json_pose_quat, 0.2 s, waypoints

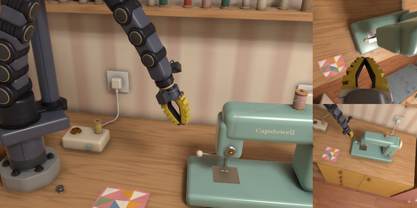R 282 333 218, 24 30 -92, 81 46 36, 0. Camera 808 -86 589, -75 49 -44, 55 83 0
{"arm": {"position": [0.282, 0.333, 0.218], "rotation": [0.030, 0.483, 0.854, 0.192], "gripper": 0.000}}

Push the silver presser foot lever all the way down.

{"arm": {"position": [0.281, 0.359, 0.183], "rotation": [0.029, 0.483, 0.854, 0.194], "gripper": 0.001}}
